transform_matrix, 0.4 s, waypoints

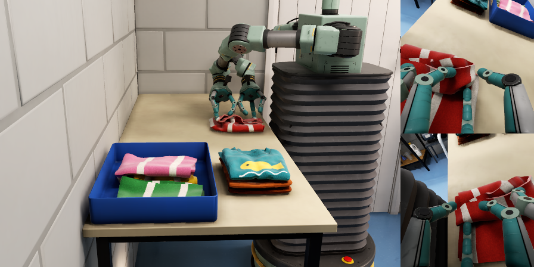R 306 6 61, 0 79 -61, 70 -44 -57, 48, tips 0 -31 147, 29 17 147, -27 16 146. L 440 14 62, 6 79 -61, 69 41 59, 48, tips 0 31 147, 28 -16 147, -28 -16 147. Base. Camera 652 1603 506, -8 -95 -31, -100 8 1
right matrix: 0.714 0.700 -0.005 0.306 0.432 -0.435 0.790 0.006 0.551 -0.566 -0.614 0.061; gripper: 0.048; thumb: 0.000 -0.031 0.147; index: 0.029 0.017 0.147; middle: -0.027 0.016 0.146
left matrix: -0.718 0.694 0.057 0.440 0.459 0.410 0.788 0.014 0.524 0.591 -0.613 0.062; gripper: 0.048; thumb: 0.000 0.031 0.147; index: 0.028 -0.016 0.147; middle: -0.028 -0.016 0.147
base: 0.000 0.000 0.000

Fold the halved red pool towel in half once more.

right matrix: 0.714 0.700 -0.006 0.302 0.433 -0.434 0.790 0.006 0.551 -0.566 -0.613 0.061; gripper: 0.047; index: 0.027 0.015 0.146
left matrix: -0.718 0.693 0.057 0.442 0.459 0.410 0.788 0.014 0.523 0.592 -0.613 0.062; gripper: 0.047; thumb: 0.000 0.032 0.147; index: 0.027 -0.015 0.147; middle: -0.027 -0.016 0.147
